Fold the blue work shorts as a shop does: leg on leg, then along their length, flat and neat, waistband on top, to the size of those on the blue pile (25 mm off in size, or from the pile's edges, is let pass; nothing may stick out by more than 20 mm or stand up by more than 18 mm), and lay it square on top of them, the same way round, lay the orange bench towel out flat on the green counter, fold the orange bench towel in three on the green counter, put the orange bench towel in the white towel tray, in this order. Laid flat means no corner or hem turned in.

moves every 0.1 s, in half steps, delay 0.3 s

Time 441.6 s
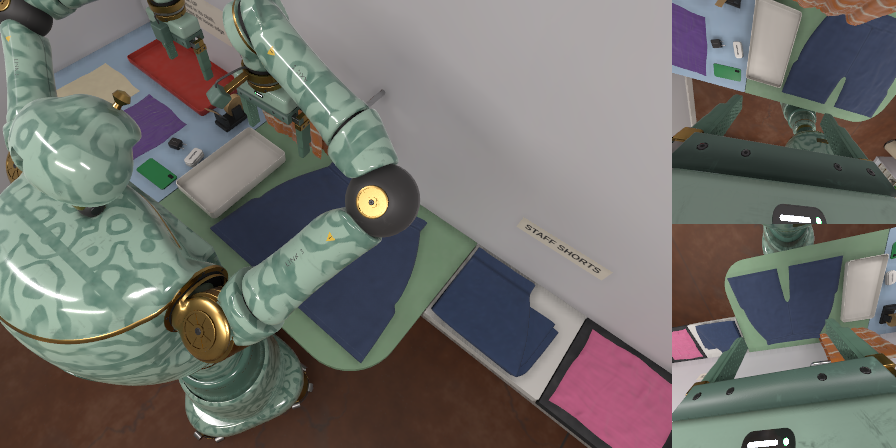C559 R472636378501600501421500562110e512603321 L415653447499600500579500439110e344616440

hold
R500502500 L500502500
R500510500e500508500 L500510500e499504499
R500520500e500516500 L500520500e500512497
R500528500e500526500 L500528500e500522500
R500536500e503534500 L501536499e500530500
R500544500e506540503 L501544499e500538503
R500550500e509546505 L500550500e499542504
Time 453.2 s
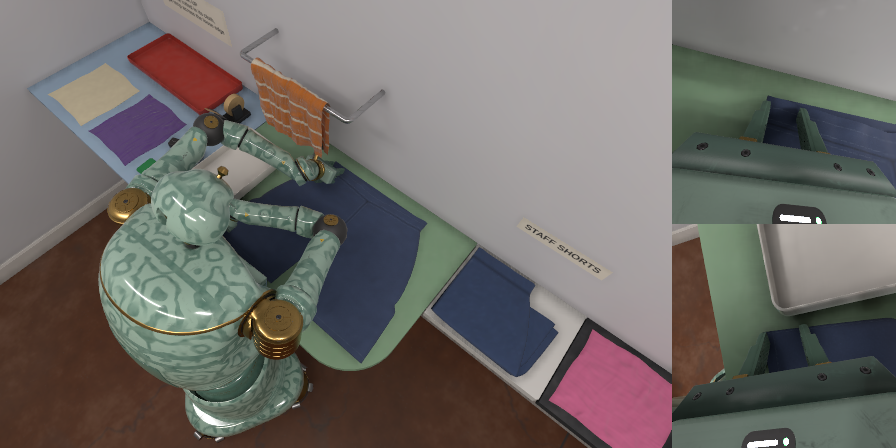C559 R402780418462586533566500575043e493733383 L499780473551564557574500433038e406713456

R504504504 L504506496
R504504504500500500497 L504506496500500500497
R506504505 L504506493
R506504505499500499497 L504506493497500500497
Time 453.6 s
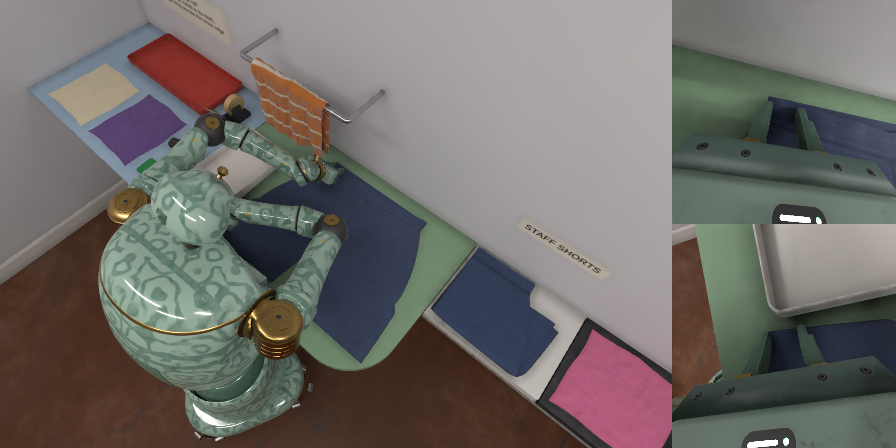C559 R402780419462586533566500575037e494733383 L500780473551564557575500433032e407713456

R505504507 L505506494
R503504506500500500497 L504506496499500501497
hold
R503504503500502500497 L501506499499500501497
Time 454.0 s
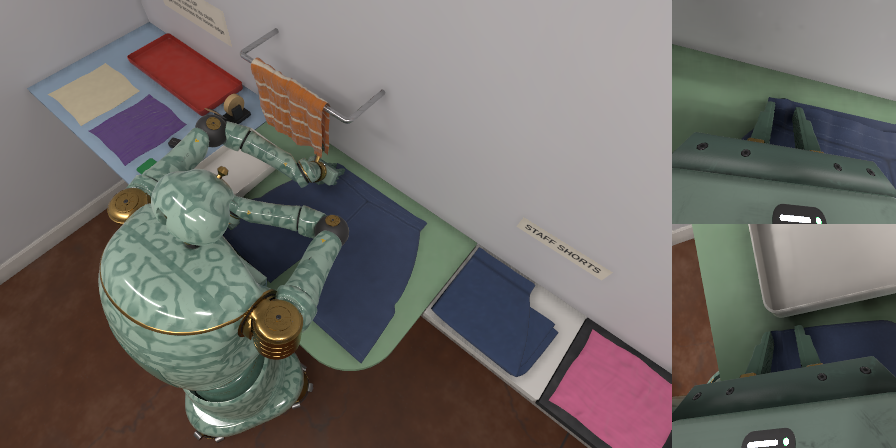C559 R403780420462587533566500575031e494733383 L501780472551564557575500434027e408714455

hold
R501504501499500499497 L500506500497500500497
hold
R500504500500500500497 L500506500500500500497
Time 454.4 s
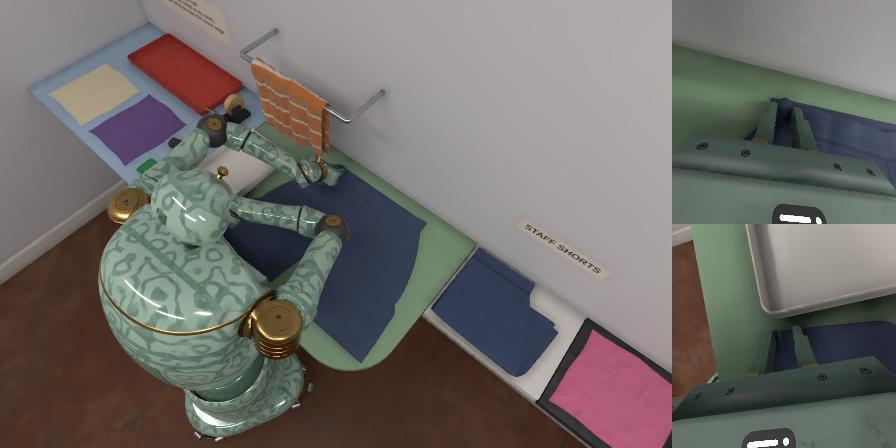C559 R404780421462586533566500575025e495733383 L501780472551564558575500434021e408714455

hold
R500504500499500499497 L499506499499500501497
hold
R500504500500500500497 L500506500499500501497
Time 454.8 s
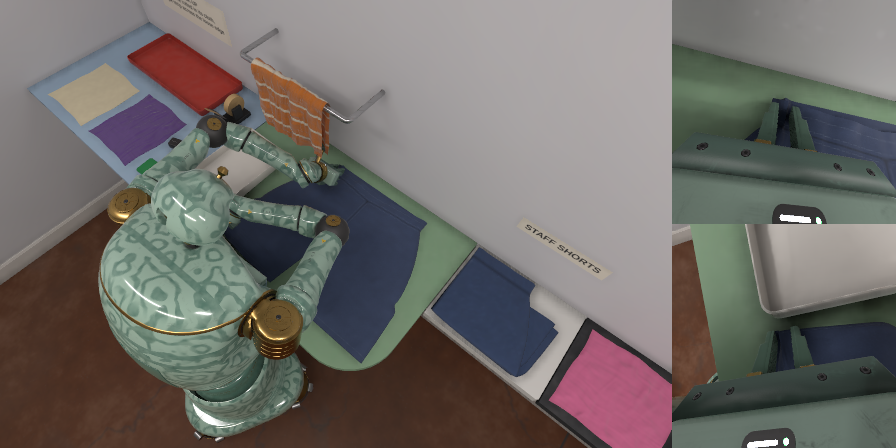C559 R404780421462586533566500575020e495733383 L501780472551564558575500434017e408714455

hold
R500504500500500500497 L500506500499500501497
R500504500499500499492 L499506501499500501493
R500504500499500499493 L499506501500500500494
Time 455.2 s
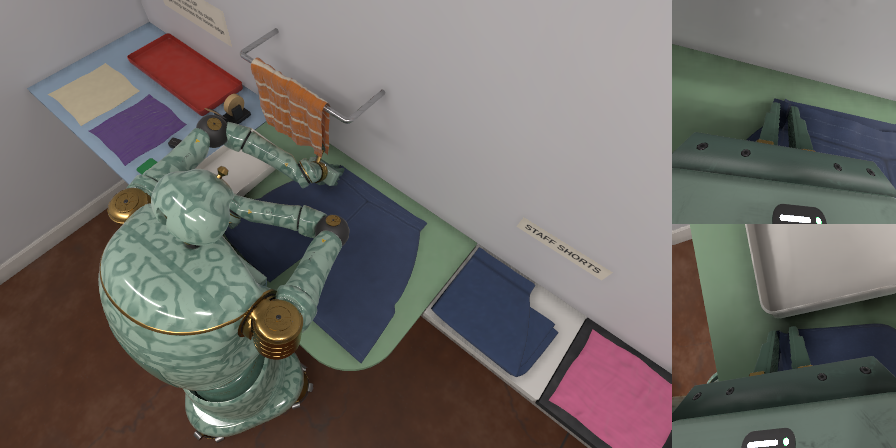C559 R404780421462586533566500575016e495733383 L501780472551564558575500434013e408714455

L499504501
hold
hold
hold
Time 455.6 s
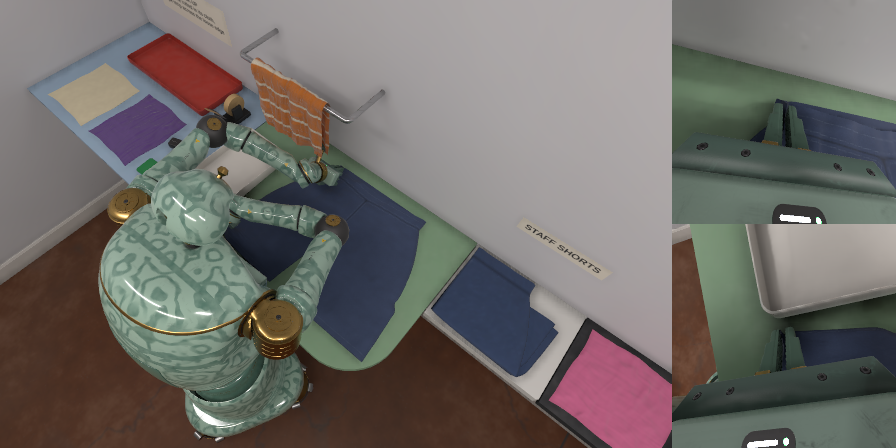C559 R404780421462587533566500575007e494733383 L501780471551564558575500434006e408714455

L499506501
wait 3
R503496500499500501500 L500502500499500501500
R504486498497500503500 L500500500500500503500
R507474495496500504500 L500496500502500504500
R508464491496500504500 L500492500502500504500
R511456491497500506500 L501490499503500506490
R515452489496502507500 L503486497505498507500
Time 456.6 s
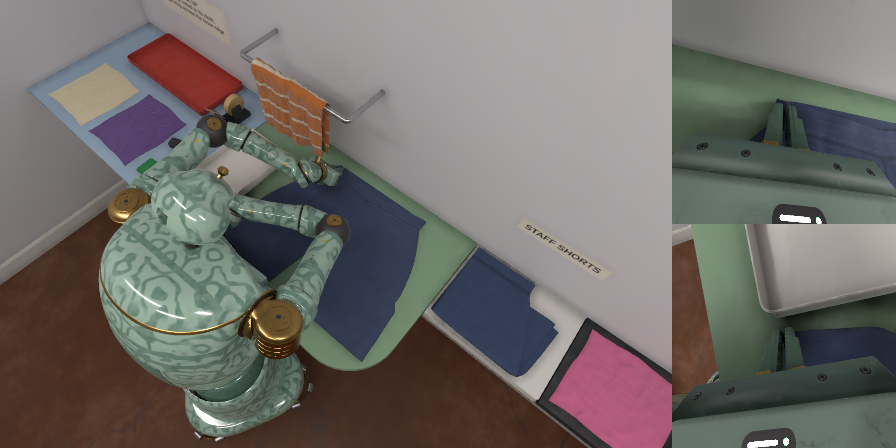C559 R404778420461586532566502575006e496732382 L501780471551564558575501433006e409713455

R516450485493500507500 L503486497506498505500
R516452485493500507500 L503486497504500504500
R516452485493500507500 L501486499503500506500
R518454486495500506495 L503484497505500507500
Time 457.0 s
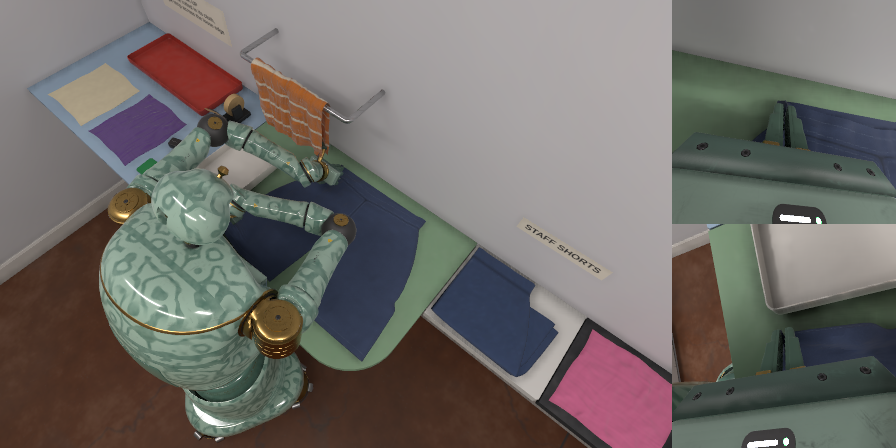C559 R407768418457585530566507575006e501728381 L501777471547565560575506434005e411711454

R519456485495500506500 L504486496506500505500
R520458483493500507500 L504486496506500505500
R520456481493500510500 L503486497506500505500
R523456480493502510500 L503486497506500505500
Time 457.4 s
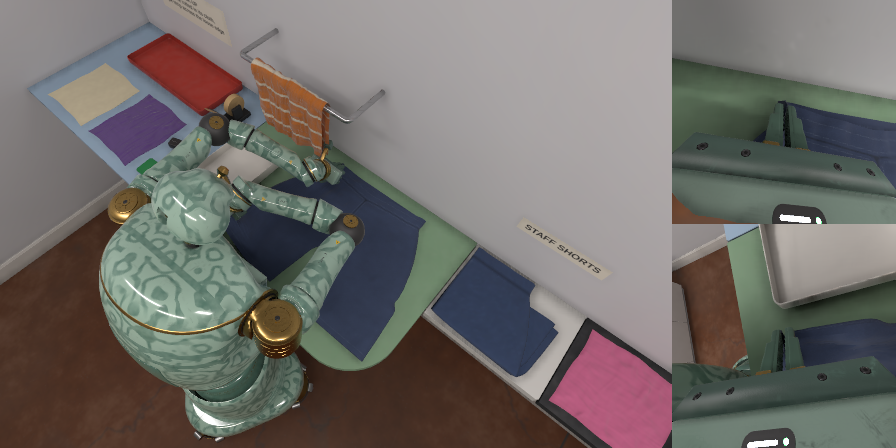C559 R411759416453584526566513574005e505725379 L502775471545565561574510434005e412710453

R524458479492500509500 L503488494506498508500
R523460478492500509500 L504486493506498508500
R524460476492500509500 L505486494507500507500
R527462476492500509500 L504486496507500507500
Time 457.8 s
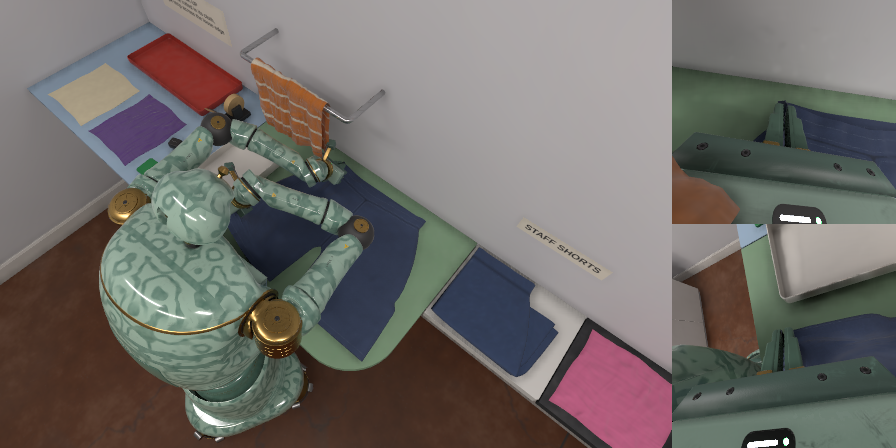C559 R417748411447582522565522573004e512723375 L503772470542564564574517435005e415708451

R529464475492500509500 L504488496506500508500
R527464473492500509500 L505488494505500507500
R530466473491500510500 L505488494507500507500e515488487
R530470473491500510500 L505486494507500507500
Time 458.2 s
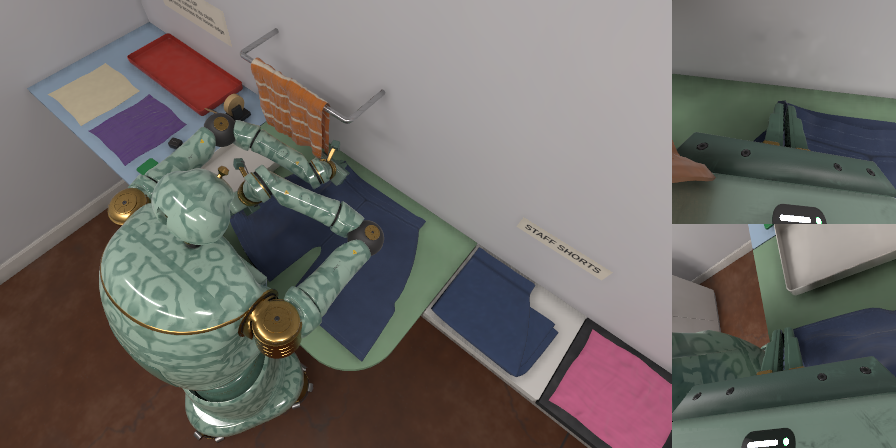C559 R423740406442579517563531571004e518722370 L504769469538563568573525436005e418706448

R531472472491500510500 L507488493506500508500
R531472472489500509500 L505488494506500508500
R533472470489500509500 L505488494507500507500
R533474470489500509500 L505488494507500507500
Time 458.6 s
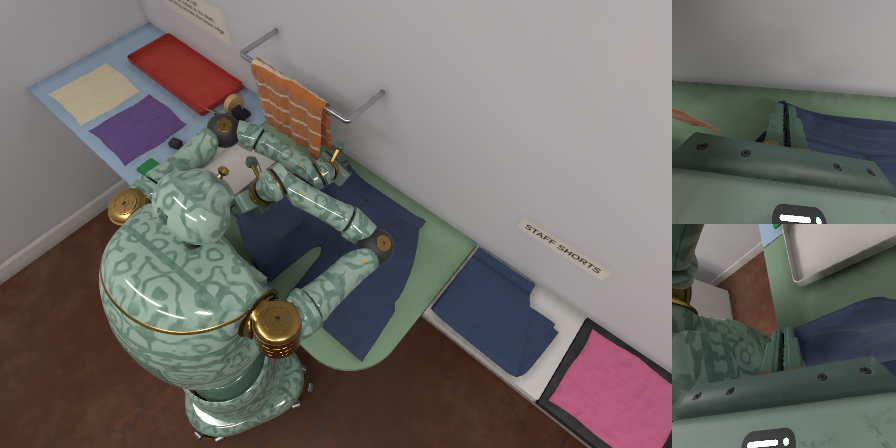C559 R429733401436576513561540569004e524724364 L505766468535562571571531437005e421704446

R531478472491500510500 L505490494506500508500
R529482475492500509500 L505490494506500505500
R520488481492500506500 L504492496504500504500
R512492487494500503500 L501494499503500503500
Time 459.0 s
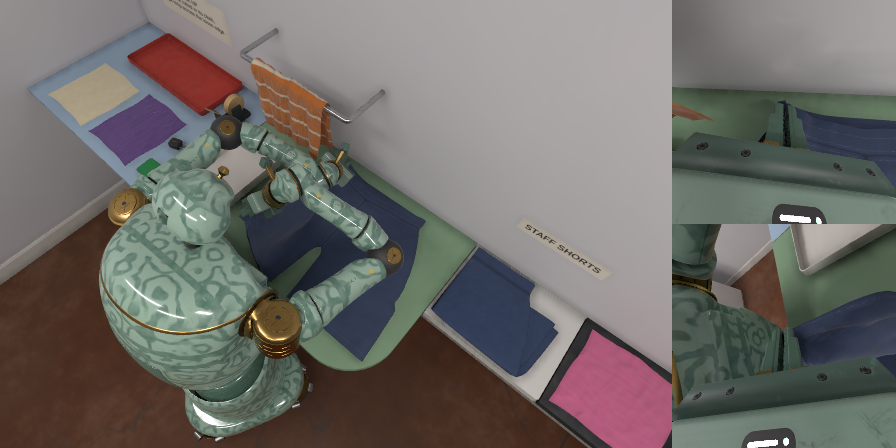C559 R437727394431572507558549565004e529725357 L507764467531560574570538439005e424703443

R505496494 L500496500501500501500
R501498496499500501500
hold
hold
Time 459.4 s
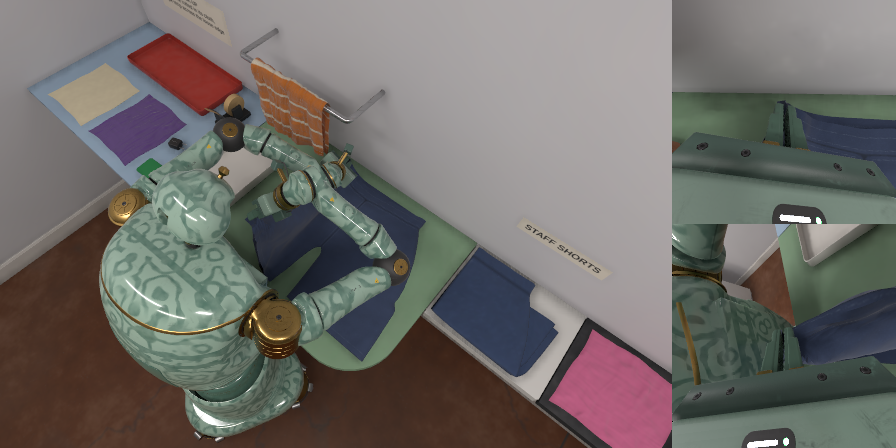C559 R441725391428569505556554563004e531726354 L507763466530559575568542440005e425703442

hold
hold
hold
R497498497
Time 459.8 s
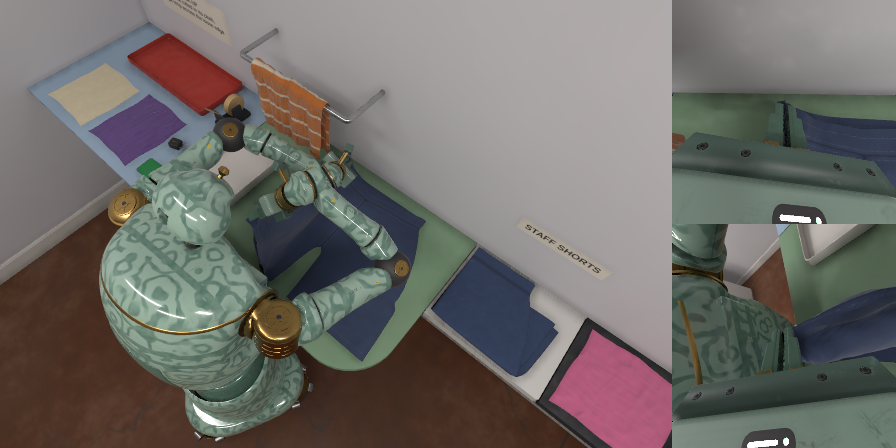C559 R441725390427569504556555563004e532727353 L507762466530559575568542440005e425703441

hold
hold
hold
hold
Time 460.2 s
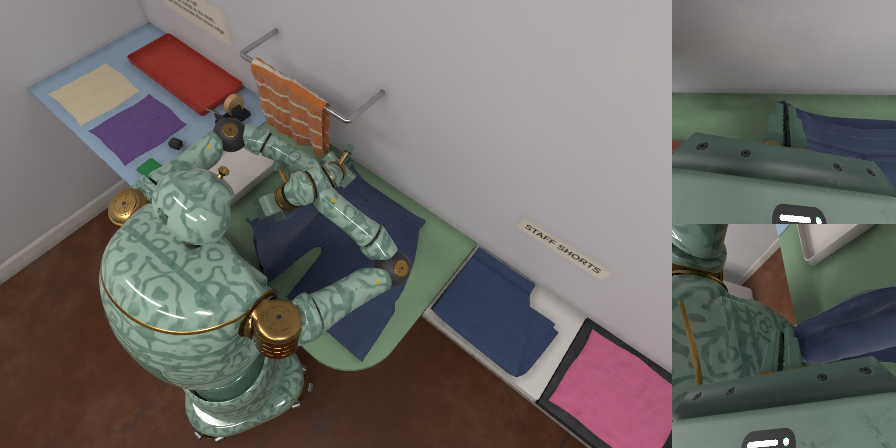C559 R441725390427569504556555562004e531726353 L507763466530559575568542440005e425703441

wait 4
B500499500
B500493500
R499498499 B499482500
B498471500
B497461500
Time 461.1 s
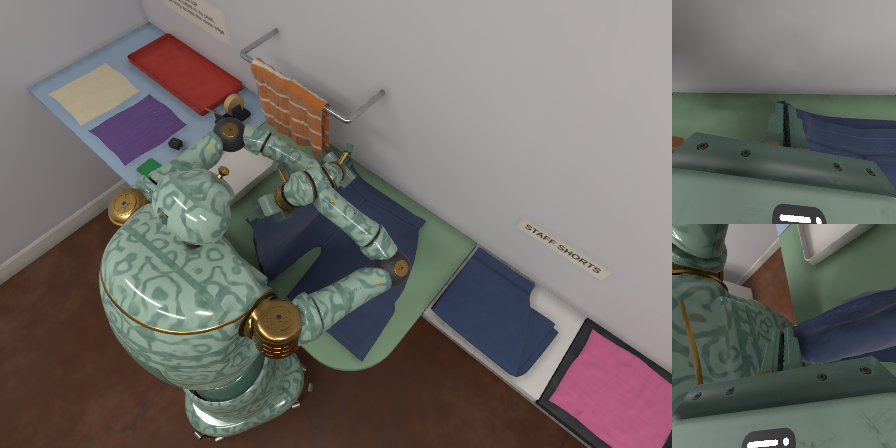C559 R441725390427569504556555563004e532726353 L508763466530559575568542440005e426703441

B497454500
B497448500
B497445500
B496444500
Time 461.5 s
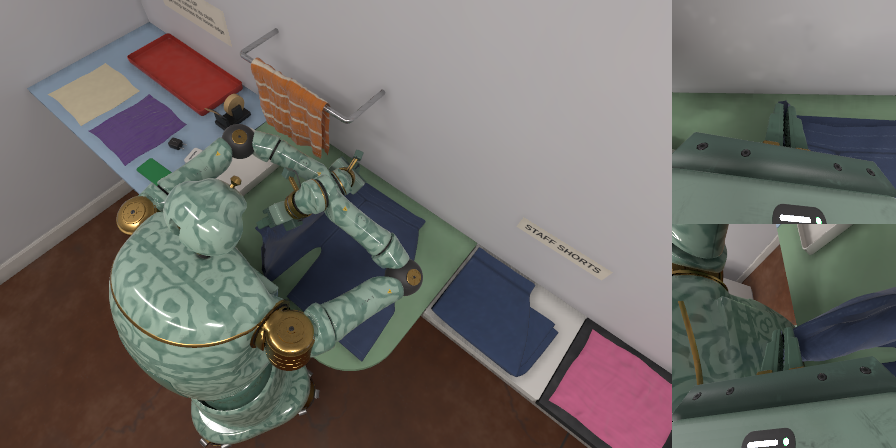C559 R452725381428569504556555563004e544726342 L518762456530559575568542440005e438703430

B496445500
B497448500
B497454500
B498463500
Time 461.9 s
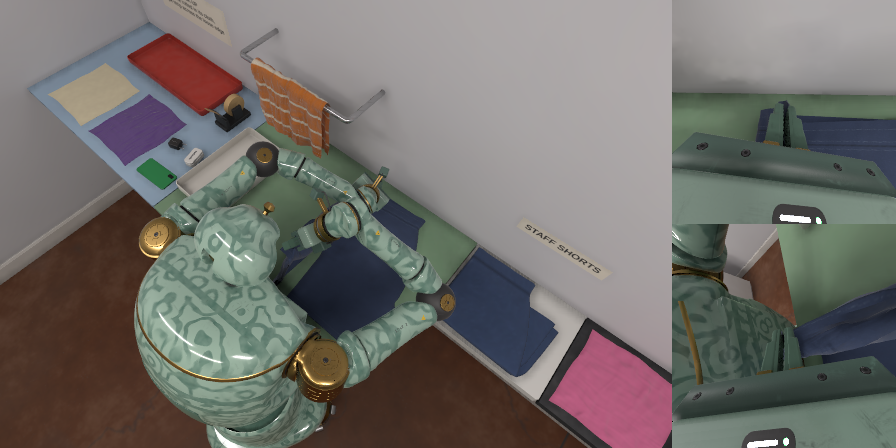C559 R470725365427569504556555563004e562726326 L536763440529559575568542440005e456703414

B498473500
B499483500
hold
hold
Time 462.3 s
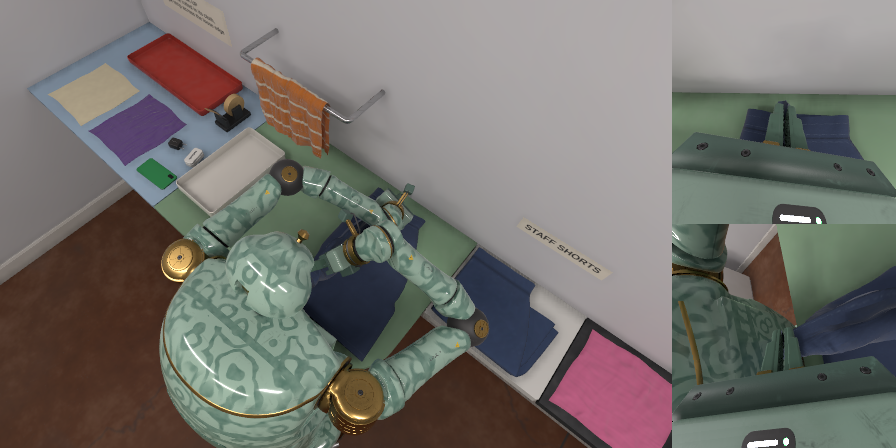C559 R484725352427568505555555563004e575726315 L551762428529559575568542440005e469703403

hold
hold
hold
hold
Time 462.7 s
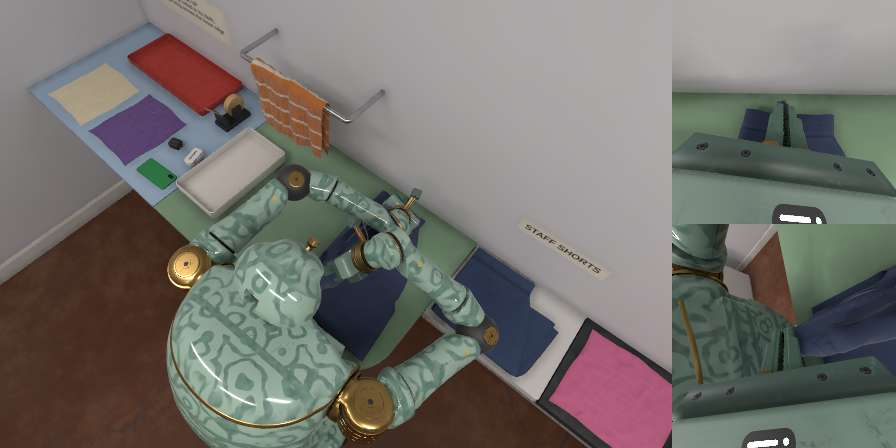C559 R486725351427569504556555563004e576726314 L552763426529559575568542440005e470703402

hold
hold
hold
hold
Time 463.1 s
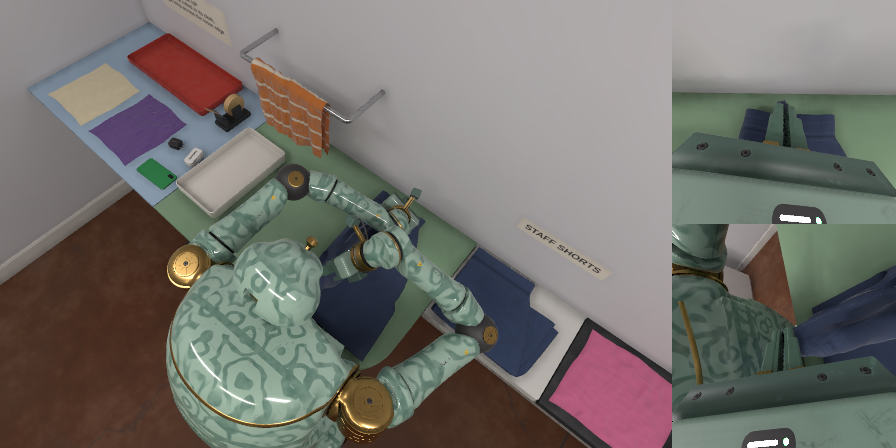C559 R486725351427569504556555563004e576726314 L552763426530559575568542440005e470703402

hold
R501504496501500501500 L499498499501500501500
R507508493503500506500 L499500499503500503500
R512514487505500510500 L501500499504500504500
R516520482506498514500 L501500499505500507500
R519526479508498515500 L499500499508500510500
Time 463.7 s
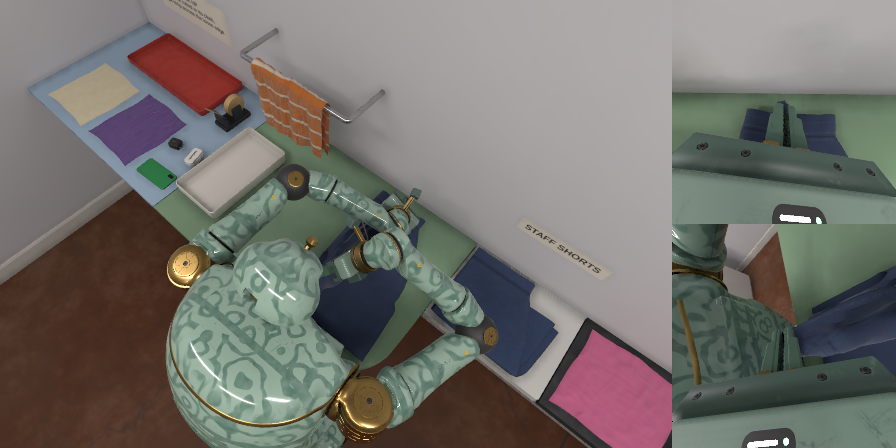C559 R487726350426567505555555563004e577728312 L552763426529558576568543441005e471703401

R520528478508498518500 L500502497508500510500
R522530476508498518500 L501502499508500510500
R522530476508498518500 L501502499508500510500
R520530478509498519500 L500502497508500510500
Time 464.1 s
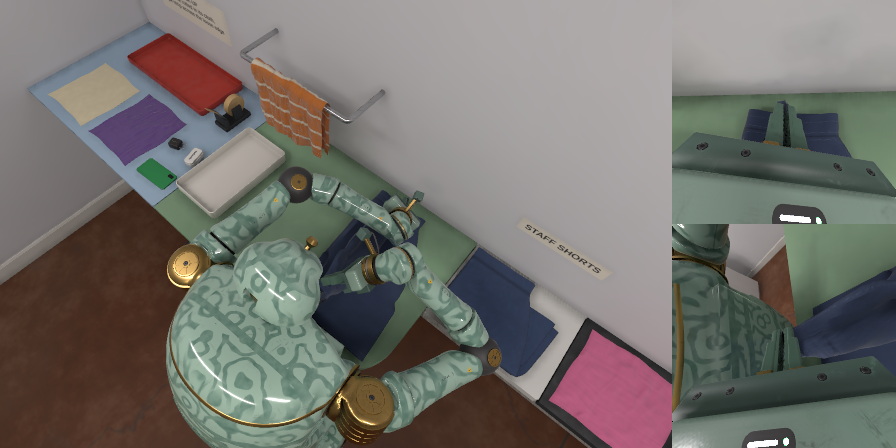C559 R491731346419558508547557567004e580739300 L552763426526557578565550443005e473704399

R520530478511500518500 L499500499509498511500
R520530478511500515500 L500500500508498510500
R520530478512500514500 L501502499508500510500
R522532479513502512500 L501502499508500510500
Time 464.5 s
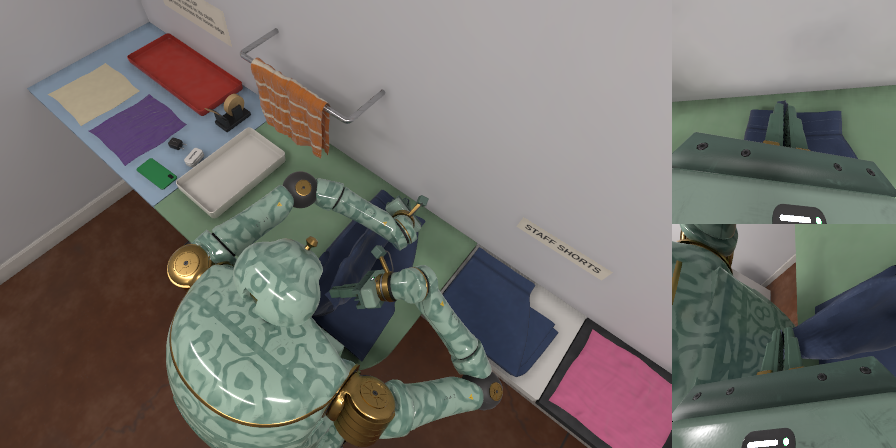C559 R495737342412547511540558571004e581747287 L553764426522554581562557446005e475705397

R522532479515502508500 L501502499508500510500
R520532478516502506500 L500502497506498508500e507520493
R520532478516504509500 L499502499506498508500
R520532478516504509500 L500502500508498510500
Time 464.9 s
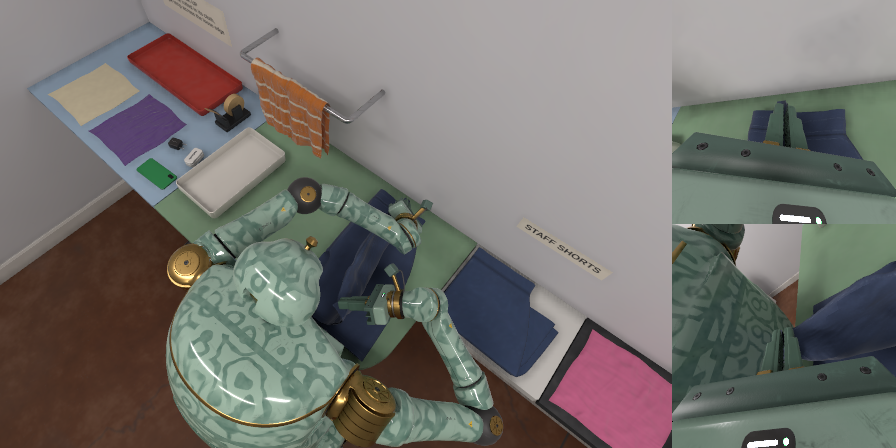C559 R501745337408536517535553577004e579753266 L553764426517551585557565450005e478707393

R519534479515504508500 L501500499508500510500
R519530482515502508500 L501500499506500508500e504516493
R516526485513502506500 L500502500505498507500
R511520488510502504500 L500502500503498506500e503518494
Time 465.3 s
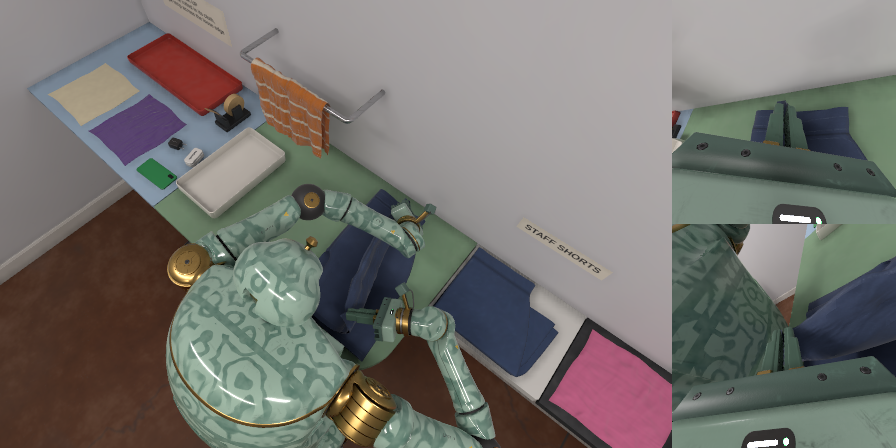C559 R506753332407528524535546582004e576752250 L553765425513547587553571454005e480711391

R507514490506502503500 L500500500502500504500e500516500
R503506494
hold
hold
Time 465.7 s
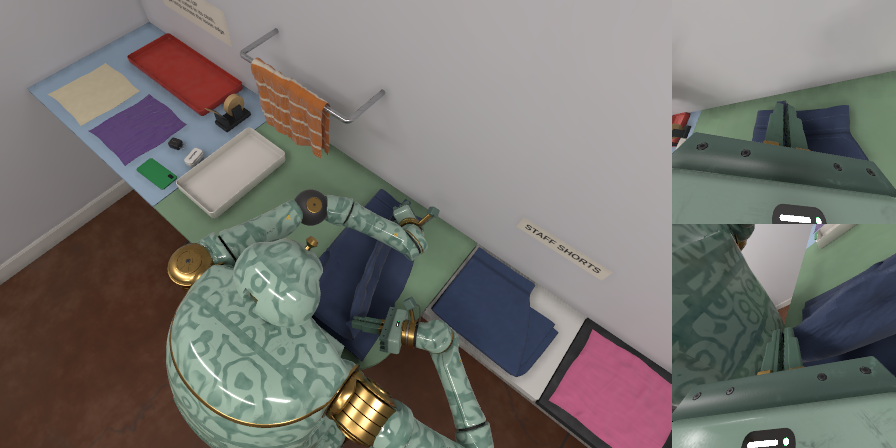C559 R509758329406523527534540585004e573751243 L554765425510546588550574456005e481715390

hold
R501504496504502498500 L499498499501500501500
R505508494507504498500 L499500499504500504500
R508514491511508497500 L501502499506500505500
R511520488514512497500 L501502499506498508500
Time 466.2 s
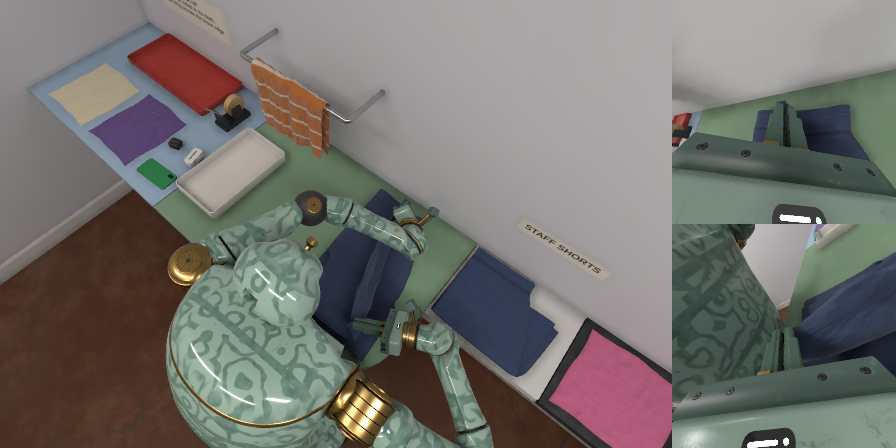C559 R509758329407523528535540585004e573750242 L554765425510546588550574456005e481715390

R513524485518514495500 L500502500508498510500
R516526482521516495500 L500502500508500510500
R516528482521518495500 L500504500508500510500e508524485
R515528484520518493500 L500504500509498511500
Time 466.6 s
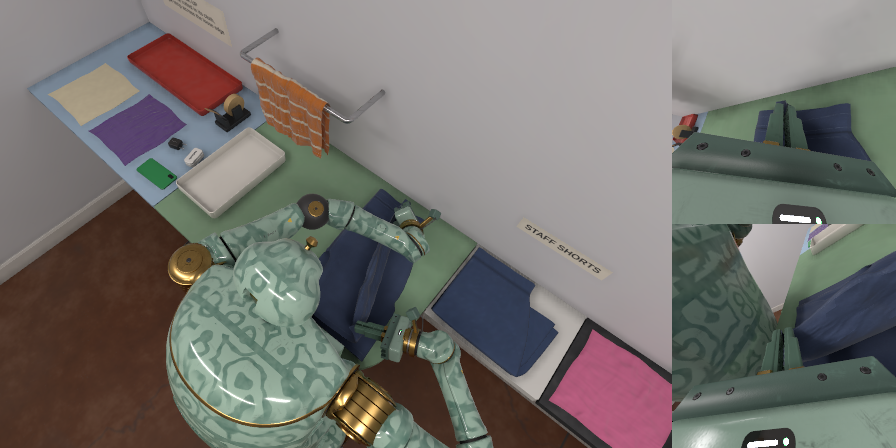C559 R511762327409522536542531585004e571745234 L554766425507543590547578459005e483718387

R513526485517514494500 L500504500508498510500e508524483
R513522485515512495500 L500502500506500508500
R509516490511510497500 L500502500505500507500e502518491
R505512491508506497500 L500498500504500504500e502516491
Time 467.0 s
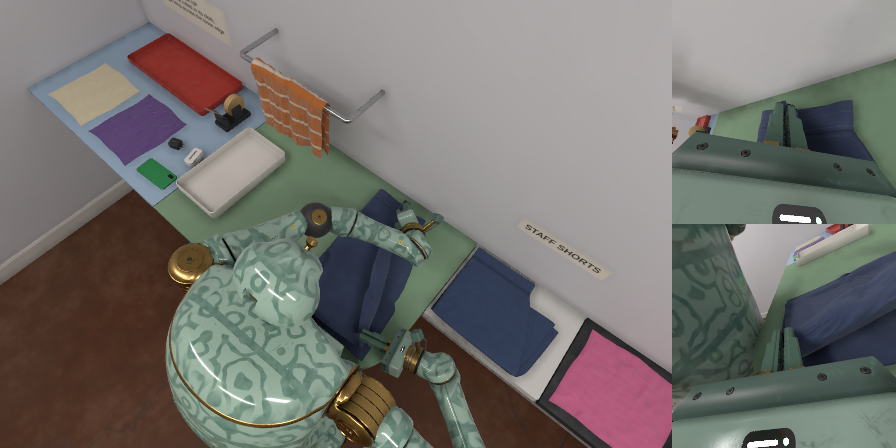C559 R515768323416519551554515583004e569737225 L554767425503538593541584465005e485722383

Le500508497
R500500497
hold
hold
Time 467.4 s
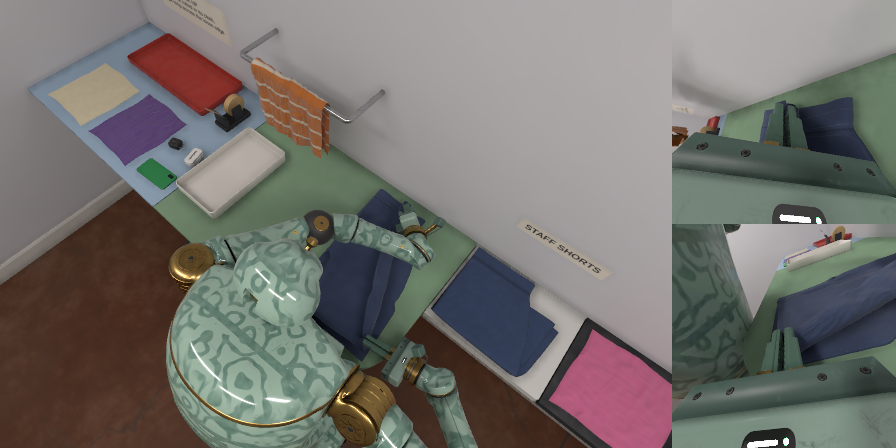C559 R517772321420517558560507580004e566736222 L554767424501535594538587467005e485725381

R499500499500500500536 L497498503500500500530
hold
L500498503
hold
hold
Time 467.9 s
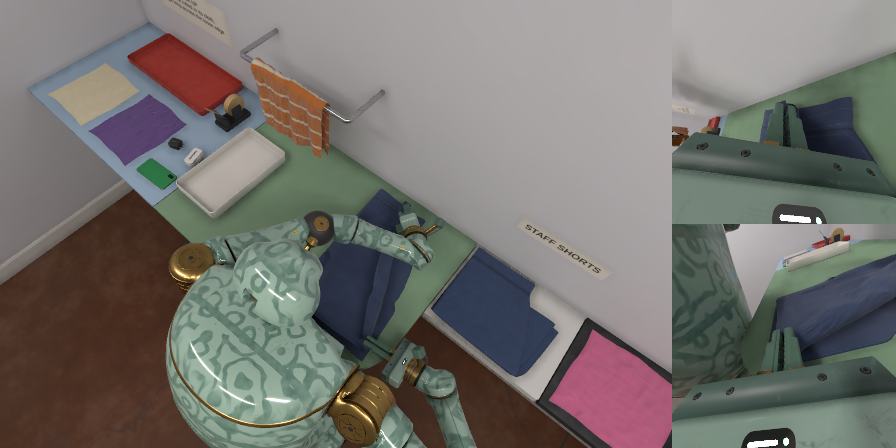C559 R517772321421517558560507580024e566736222 L554767424500535594538587467021e485725382

hold
hold
R501498499 L501500496499500499500
R504498496 L504500493496500496500
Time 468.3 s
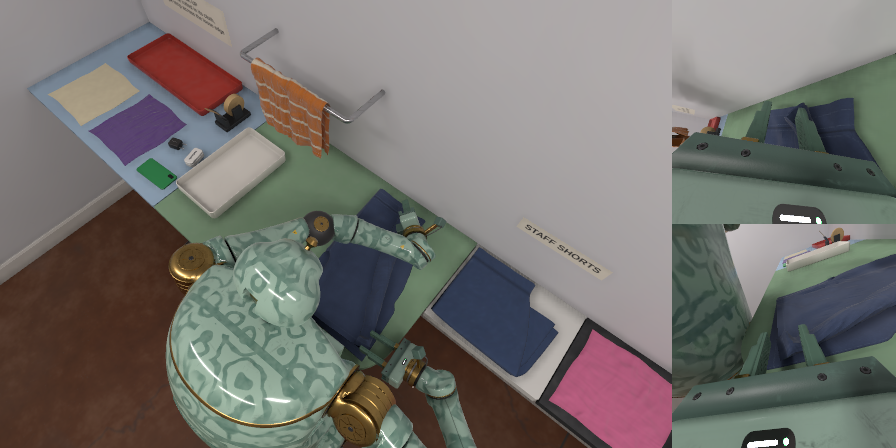C559 R517772321420517558560507580040e566736222 L554767425501535594538587467035e485725381

R507498493 L506500487492500490500
R509498490499500499500 L509500484490500488500
R515498487497500497500 L513502482487498485500
R516498485496500496500 L516502479484498482500
R516496485496500496500 L516502477484500482500
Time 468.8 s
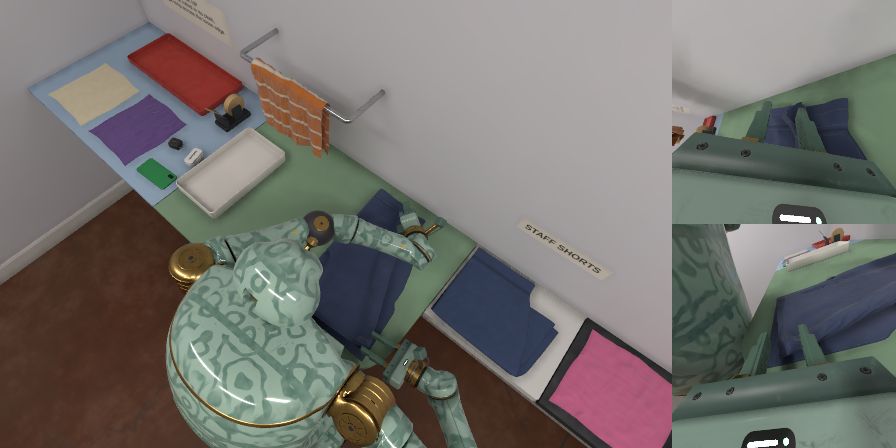C559 R519772320420517558560507580040e567734221 L555768423502539592542583463035e485725382

R516494485496500496500 L515500478484500482500
R515494487496500496500 L513500480484498482500
R515494487494498495500e491492489 L512498481484498482500
R515492489491498492500e495486490 L509496478482498484500
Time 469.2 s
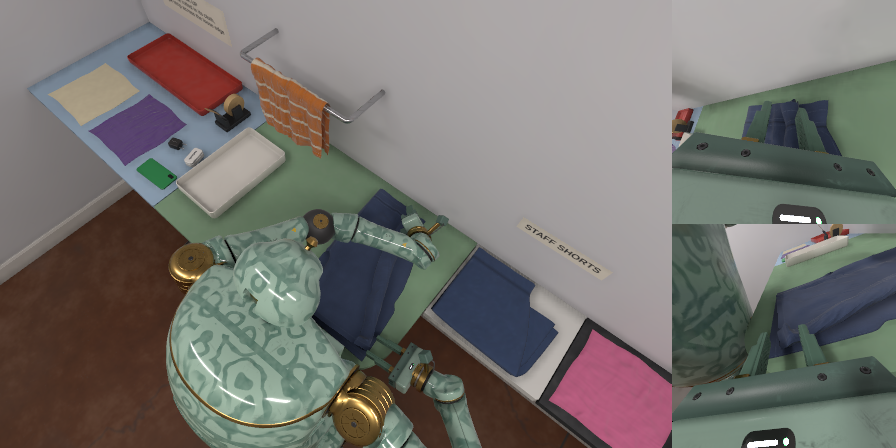C559 R522771317421521558560508580040e566730219 L559768419506548587551574456035e485724382

R515488492487498488500 L506492478481498483500
R515484492484496488500 L505486477481498485500
R515482495485496489500 L503482476481498485500
R514482497487496491500e501500501 L500482476482498487500e490480517
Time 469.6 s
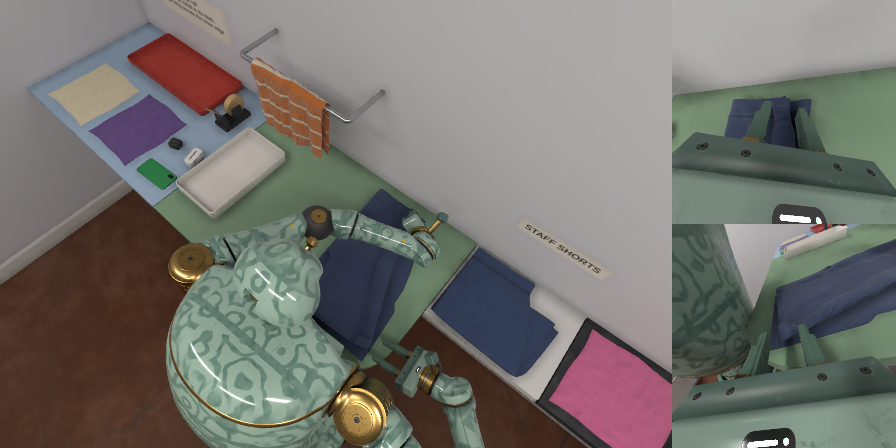C559 R526770314422529555560510579040e564727216 L561768413513559579561558447035e484721385

R513484498487498491500e503504503 L499482480485498487500e491480516
R510486498491498492500 L498484485488498489500
R506490500494498495500 L498490487491498495500
R504494501
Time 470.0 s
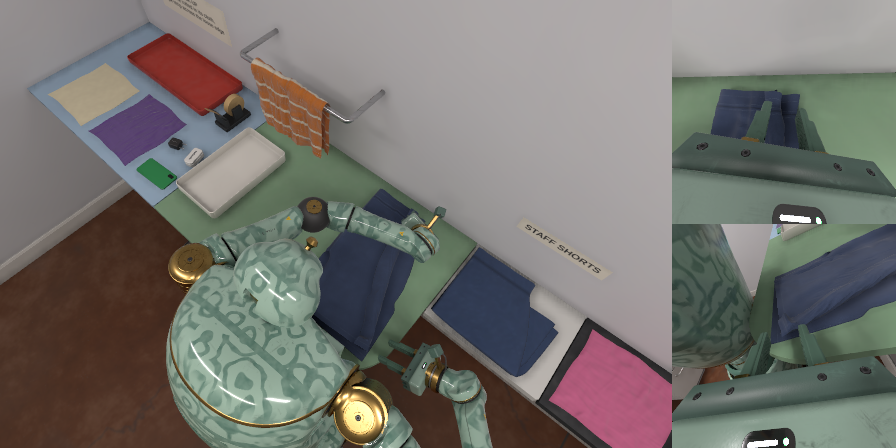C559 R530766313424542549559514580040e564727216 L562765408519568571567544440035e481717389

L499496499499500499500
hold
hold
R500498503499500499500 L496496496499502501500
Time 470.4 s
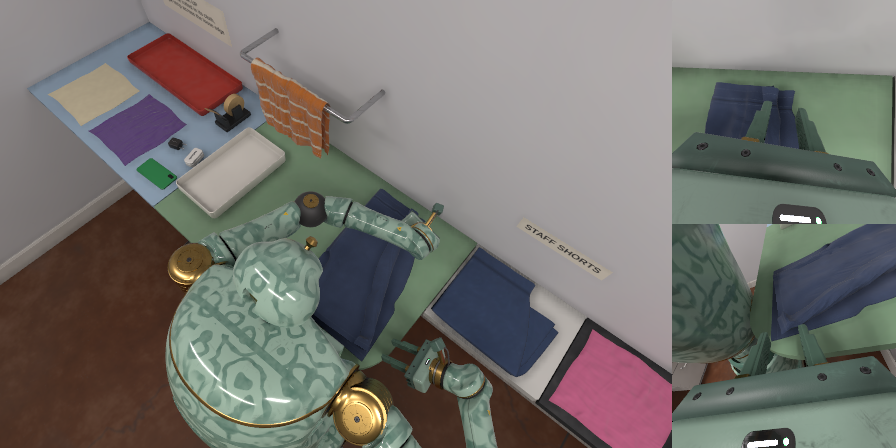C559 R532764313425546547559515579040e564726217 L562763406520571567570538439035e481716390

R502496507497500497500 L488494492494506503500
R502492510498500496500 L481490488492510506500
R503492514497500494500 L474486487489514506500
R505492518495500493500 L469484483486518509500
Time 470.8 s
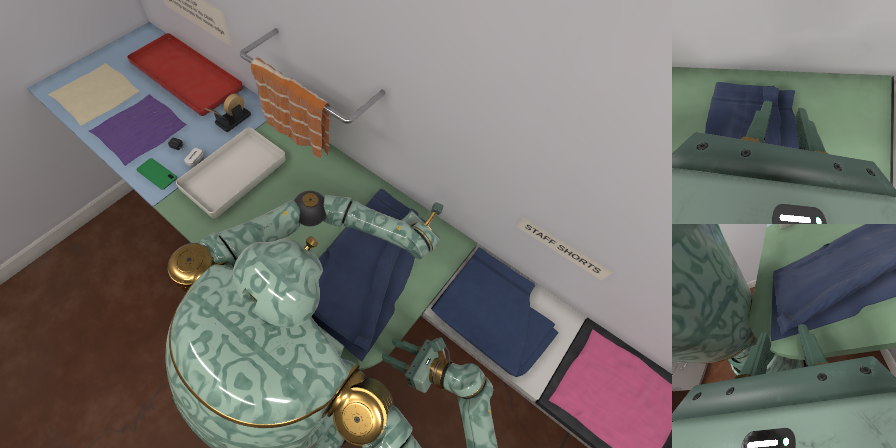C559 R532764314425547547559516579040e566726218 L561762406521572566569537438035e479716392

R504490520494502492500 L465484482484520512500
R504490520495502490500 L462486479484520512500
R505492518495500490500 L461486478482520511500
R505494518494500492500 L462488479482520511500
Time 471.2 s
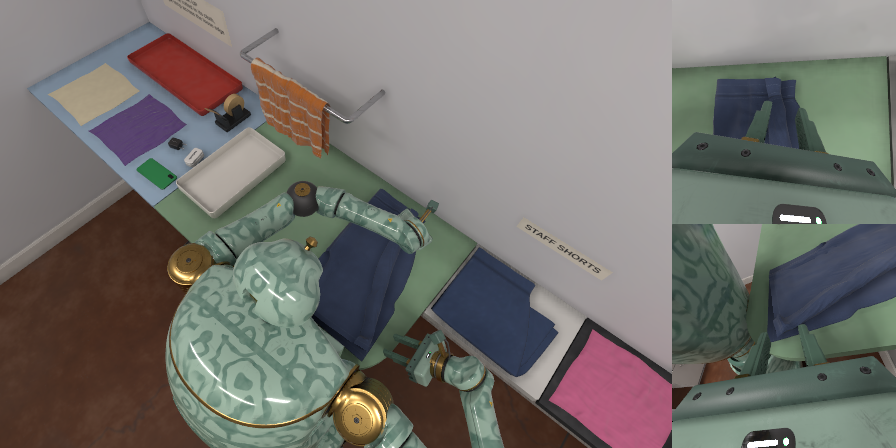C559 R533763317427551545560515579040e570723221 L555760403524579557558535427035e473713400

R505496518494500492500 L462490479484520512500
R505496518495500490500 L459494479484520512500
R504496520495502490500 L459494479484520512500
R501498517495502490500 L459498479487520515500
